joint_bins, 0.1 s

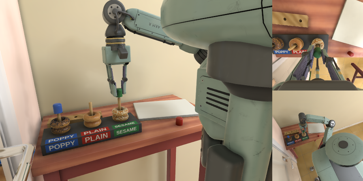R joints 41 116 -58 108 -53 108 -100, 563 144 147, -1 0 -100, 1 -100 0, 23. Torso joints 547. Base. Camera -10 303 307, 90 -35 -27, -37 -93 -4

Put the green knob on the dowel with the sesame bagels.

128 127 127 131 127 126 129 25 128 128 128 128
